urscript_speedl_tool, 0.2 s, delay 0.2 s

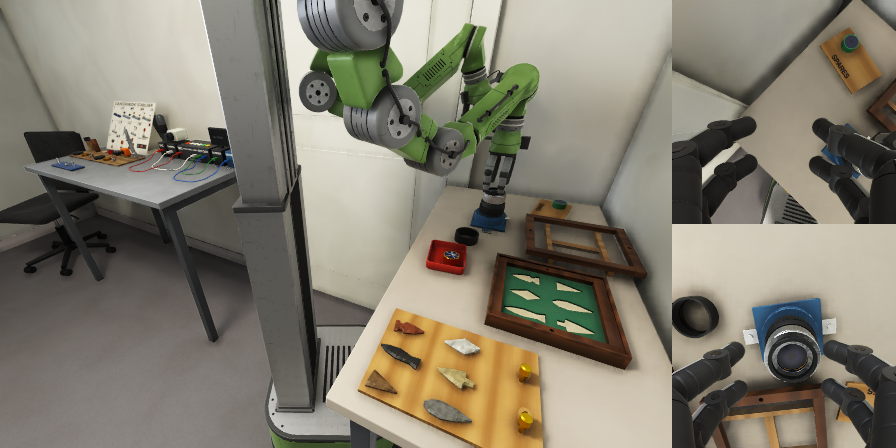R 437 333 794, 0 100 -1, 58 0 82, 64, tips 19 -40 147, 18 40 146, -18 40 146, -18 -41 147. L 449 218 966, 36 93 9, 24 0 -97, 45, tips 18 31 146, 18 -31 146, -18 -31 147, -18 31 147. Base. Camera 459, -2 49 87, 100 4 0

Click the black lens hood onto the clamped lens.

speedl(in_tool([0.033, -0.157, 0.000, 0.00, 0.00, 0.00]), a=5) # right
rq_move(126) # right
set_thumb([0.000, 0.000, 0.000]) # right
set_index([0.000, 0.000, 0.000]) # right
set_middle([0.000, 0.000, 0.000]) # right
set_ring([0.000, 0.000, 0.000]) # right
speedl(in_tool([0.000, 0.000, 0.000, 0.00, 0.00, 0.00]), a=5) # left
rq_move(163) # left
set_thumb([0.000, 0.000, 0.000]) # left
set_index([0.000, 0.000, 0.000]) # left
set_middle([0.000, 0.000, 0.000]) # left
set_ring([0.000, 0.000, 0.000]) # left
set_base([0.000, 0.000, 0.00])
